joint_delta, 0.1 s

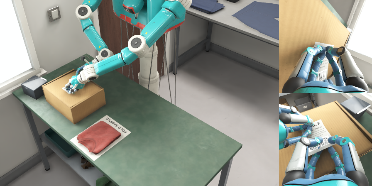R joints 61 5 -100 69 12 -87 -98, 503 -53 144, 78 -30 -55, -62 -48 -62, 21, tips 0 -18 123, 18 0 123, 0 17 123, -19 0 124. L joints 56 6 -65 35 -83 27 -4, 591 -29 133, 37 -63 -68, 85 -6 52, 4, tips 0 9 123, 8 0 123, 0 -8 123, -9 0 123. Torso joints 657. Base. Camera 1192 1290 1257, -50 -58 -64, -74 67 -3

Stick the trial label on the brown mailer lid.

R498504498520499485505499t500500500i499500500m500499500r505500498 L499495505490504501488501t500500500i502500501m500499501r500500500 B500500500
